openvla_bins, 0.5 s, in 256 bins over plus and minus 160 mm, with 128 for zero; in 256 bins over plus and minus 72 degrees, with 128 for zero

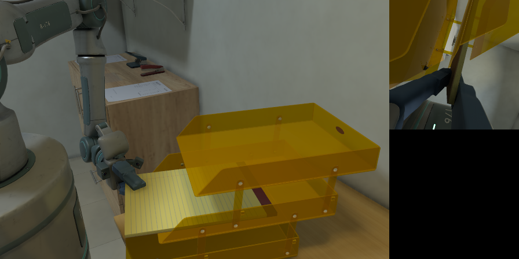R -129 129 767, 59 31 -74, -4 -91 -41, 7. Camera 546, -4 -91 -42

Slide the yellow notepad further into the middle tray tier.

128 130 129 128 128 127 67
